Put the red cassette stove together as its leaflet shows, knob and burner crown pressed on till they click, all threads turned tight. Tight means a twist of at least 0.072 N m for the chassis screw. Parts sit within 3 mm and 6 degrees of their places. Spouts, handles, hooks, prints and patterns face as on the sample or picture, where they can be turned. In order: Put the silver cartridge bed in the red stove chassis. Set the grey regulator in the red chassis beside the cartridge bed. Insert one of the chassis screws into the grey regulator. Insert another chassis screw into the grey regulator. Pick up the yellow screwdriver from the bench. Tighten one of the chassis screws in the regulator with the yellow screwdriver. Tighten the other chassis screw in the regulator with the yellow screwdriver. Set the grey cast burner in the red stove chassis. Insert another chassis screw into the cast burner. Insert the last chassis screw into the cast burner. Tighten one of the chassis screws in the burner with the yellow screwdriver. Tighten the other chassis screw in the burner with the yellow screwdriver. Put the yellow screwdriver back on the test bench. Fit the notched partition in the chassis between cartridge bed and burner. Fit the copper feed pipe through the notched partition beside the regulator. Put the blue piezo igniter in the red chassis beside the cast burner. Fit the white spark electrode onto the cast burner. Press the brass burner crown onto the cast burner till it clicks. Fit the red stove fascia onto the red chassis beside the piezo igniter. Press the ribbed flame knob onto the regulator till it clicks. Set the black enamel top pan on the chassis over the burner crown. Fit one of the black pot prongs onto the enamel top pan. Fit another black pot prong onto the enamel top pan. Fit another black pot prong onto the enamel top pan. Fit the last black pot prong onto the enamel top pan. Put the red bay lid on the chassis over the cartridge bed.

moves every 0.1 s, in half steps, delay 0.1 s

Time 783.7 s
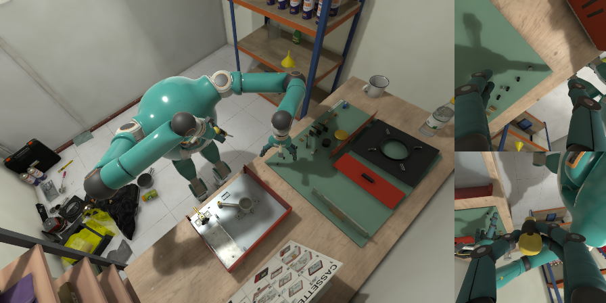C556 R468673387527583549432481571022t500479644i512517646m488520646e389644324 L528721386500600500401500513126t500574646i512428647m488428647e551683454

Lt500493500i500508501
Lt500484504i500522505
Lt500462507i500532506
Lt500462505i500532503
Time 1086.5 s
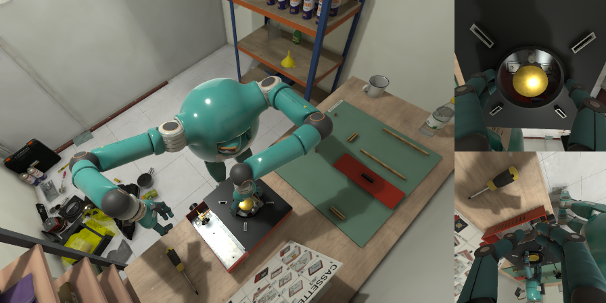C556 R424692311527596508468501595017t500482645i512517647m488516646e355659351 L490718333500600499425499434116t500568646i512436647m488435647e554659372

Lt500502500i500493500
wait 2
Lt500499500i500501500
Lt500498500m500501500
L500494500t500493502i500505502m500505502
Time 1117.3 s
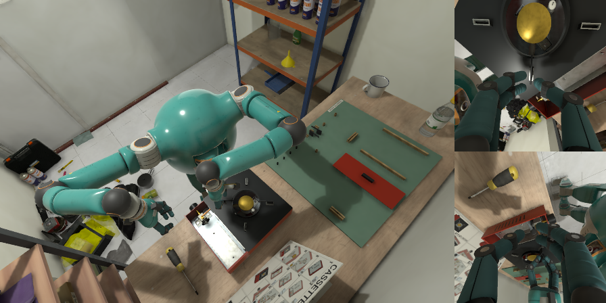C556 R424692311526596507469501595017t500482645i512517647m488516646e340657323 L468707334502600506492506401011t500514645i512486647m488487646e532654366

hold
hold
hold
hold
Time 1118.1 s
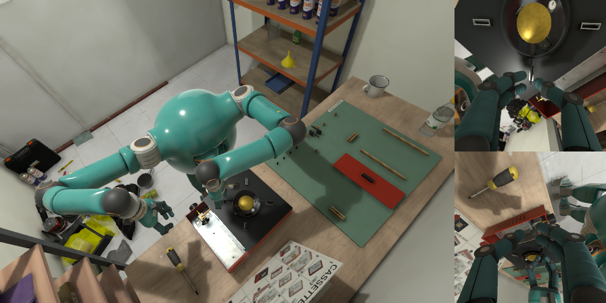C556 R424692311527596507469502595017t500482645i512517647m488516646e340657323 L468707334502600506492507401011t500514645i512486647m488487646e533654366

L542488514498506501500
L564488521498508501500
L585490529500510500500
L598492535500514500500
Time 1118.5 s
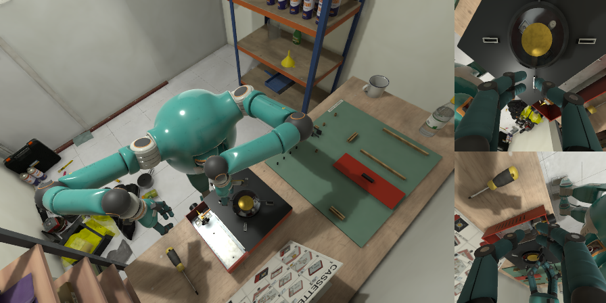C556 R424692311527596507469502595017t500482645i512517647m488516646e340657323 L476704337502600505488505401012t500515645i512486647m488486646e540654371

L602496542500514500500
L601496545500514500500
L600498548500514500500
L596500551500514500500e563510591
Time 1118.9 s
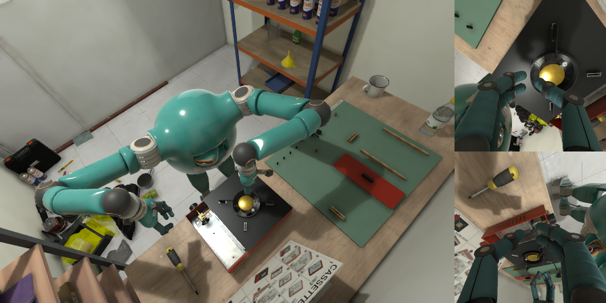C556 R424692311527596507469501595017t500482645i512517647m488516646e340657323 L498703346502600504478505403012t500515645i512486647m488486646e557657386

L593504552500514500500e557510597
L594504556498514501500e549510606
L591506559500514500500
L587506562500514500500
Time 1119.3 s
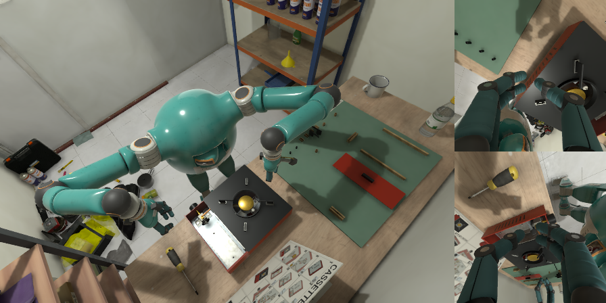C556 R424692311527596507469501595017t500482645i512517647m488516646e340657323 L522704359502600503466503406012t500515645i512486647m488486646e572660414

L586510565500514500500
L585512567500514500500
L582514570501516502500
L578514571499516503500
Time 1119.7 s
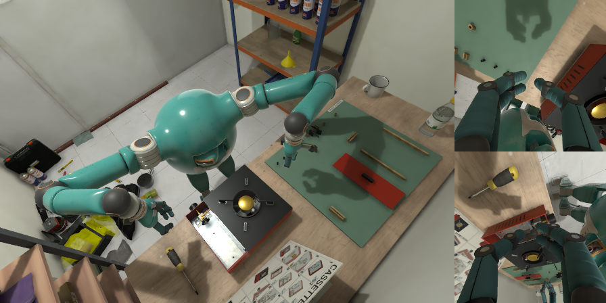C556 R424692311527596507469502595017t500482645i512517647m488516646e340657323 L539706372502600502458503410012t500515645i512486647m488486646e575662434

L577516574498514501500
L574518579500514500500
L573520581500514500500
L569522583500514500500e448486599
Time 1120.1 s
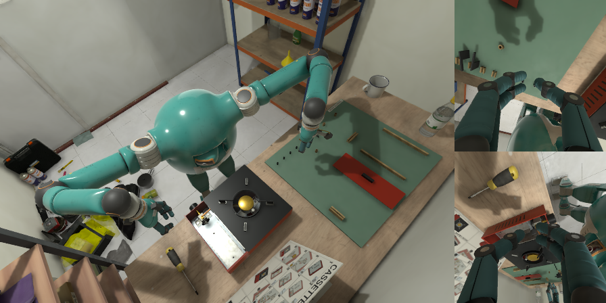C556 R424692311527596507469501595017t500482645i512517647m488516646e340657323 L556709388501600501448501415012t500515645i512486647m488486646e570660460

L565524584500514500500e446490587
L560522579498514501500e446492574
L554522575498512501500
L549522572500512500500
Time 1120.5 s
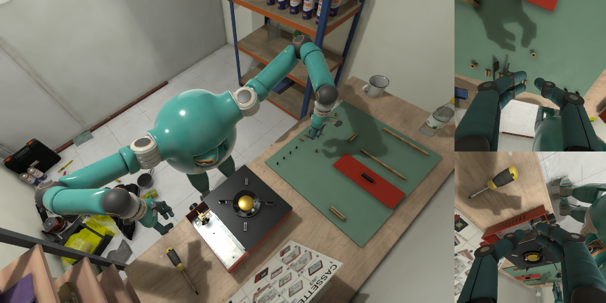C556 R424692311527596507469501595017t500482645i512517647m488516646e340657323 L572715408500600500438500421012t500515645i512486647m488486646e555656483

L543522568500512500500
L538518559500510500500
L526514542
L515508527500504500500
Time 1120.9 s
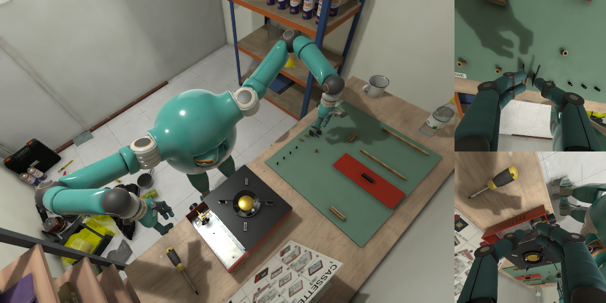C556 R424692311527596507469502595017t500482645i512517647m488516646e340657323 L581719423499600500433500426012t500515645i512486647m488486646e548655490

L506504511
hold
L500500500
hold
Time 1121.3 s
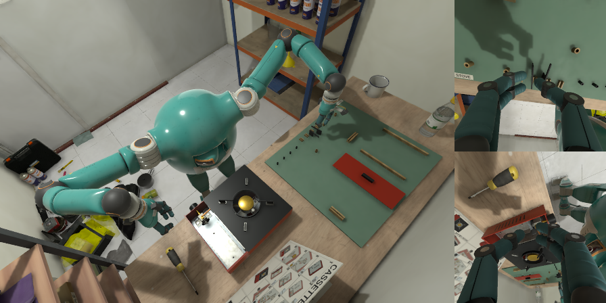C556 R424692311527596507469501595017t500482645i512517647m488516646e340657323 L582720425499600500431499427012t500515645i512486647m488486646e547655490

hold
L497514499501500497500
L497528497501502496500e504506499
L497532497
L499530498
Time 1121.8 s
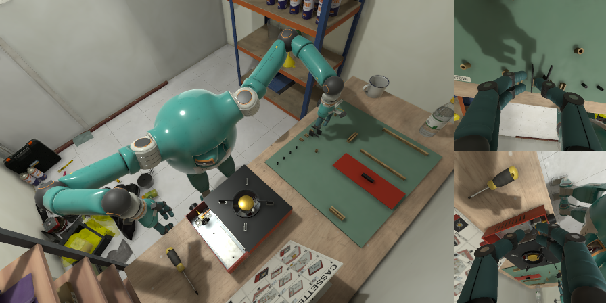C556 R424692311527596507469501595017t500482645i512517647m488516646e340657323 L581724424501600500431501428012t500515645i512486647m488486646e547655490

L500526500
L500520500
L500514500
L500510500
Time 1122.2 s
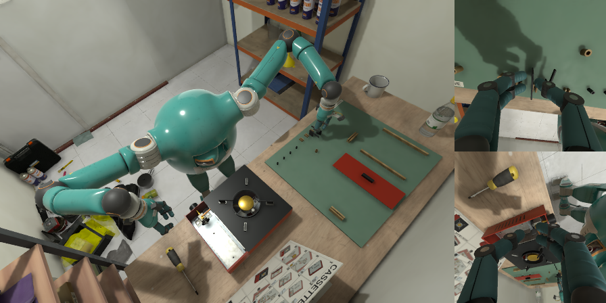C556 R424692311527596507469502595017t500482645i512517647m488516646e340657323 L581730424501600500431501428012t500515645i512486647m488486646e548656490

hold
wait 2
Lt500495500i500505500m500504500
hold
Lt500495500i500505500m500504500
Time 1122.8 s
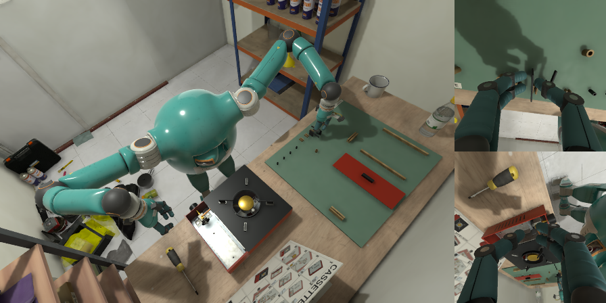C556 R424692311527596507469501595017t500482645i512517647m488516646e340657323 L581730424501600500431501428008t500513645i512488647m488487646e548655489

Lt500495500i500505500m500504500
Lt500495500i500505500m500504500
Lt500499500i500505500m500505500
Lt500497498i500503498m500502499
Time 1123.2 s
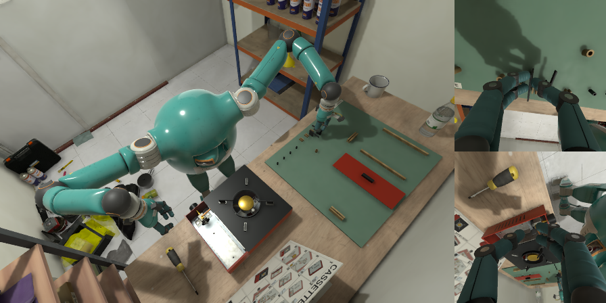C556 R424692311527596507469501595017t500482645i512517647m488516646e340657323 L581730424501600500431501428001t500509646i512492647m488491647e548655490

L500502500t500490495i500507496m500506497
Lt500484492i500511494m500509495
Lt500484492m500511495
Li500512494
